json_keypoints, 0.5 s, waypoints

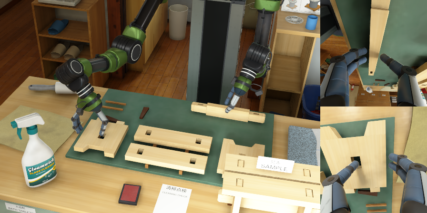R 722 -342 62, 14 0 -99, 0 -100 0, 69, tips 0 -43 145, 12 42 146, -12 42 146. L 438 133 67, -1 -34 -94, 100 -3 0, 30, tips 0 24 145, 12 -23 146, -12 -23 146. Base. Camera 1877 193 1058, -79 -19 -58, -24 97 2
{"right": {"points": [705.2, -342.5, 181.1, 721.9, -297.9, 62.3, 722.0, -386.6, 62.1], "thumb": [0.0, -43.4, 145.3], "index": [11.5, 42.4, 146.5], "middle": [-11.5, 42.4, 146.5]}, "left": {"points": [439.2, 174.4, 179.5, 462.8, 132.6, 66.7, 413.1, 133.9, 66.8], "thumb": [0.0, 23.5, 144.6], "index": [11.5, -23.3, 146.0], "middle": [-11.5, -23.3, 146.0]}, "base": [0.0, 0.0, 0.000]}

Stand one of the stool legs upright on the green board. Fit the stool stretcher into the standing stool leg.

{"right": {"points": [704.4, -342.6, 164.6, 721.3, -298.1, 45.9, 721.4, -386.8, 45.8], "thumb": [0.0, -43.9, 145.1], "index": [11.5, 42.1, 146.5], "middle": [-11.5, 42.1, 146.5]}, "left": {"points": [439.3, 174.7, 164.4, 465.6, 132.9, 51.7, 411.0, 134.3, 51.6], "thumb": [0.0, 26.3, 145.7], "index": [11.5, -25.7, 147.0], "middle": [-11.5, -25.7, 147.0]}, "base": [0.0, 0.1, 0.000]}
